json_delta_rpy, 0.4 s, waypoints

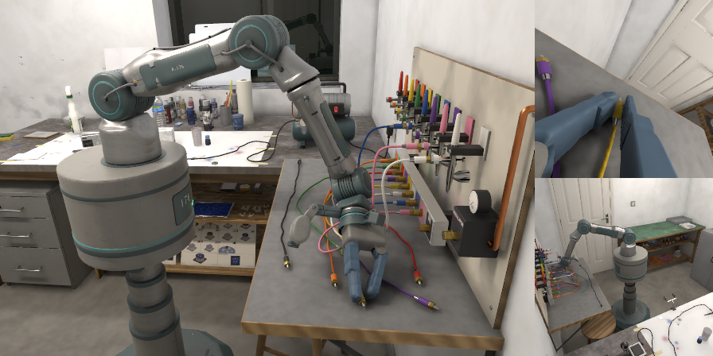R 619 -348 869, 2 -85 -52, -97 -15 21, 12. Base. Camera 545 -966 1363, -14 91 -38, 99 13 -4

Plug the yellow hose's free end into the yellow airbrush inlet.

{"arm": {"position": {"x": -59.3, "y": 13.9, "z": 125.0}, "rotation": {"roll": -0.4, "pitch": 1.1, "yaw": 14.3}, "grip": 0.10}}
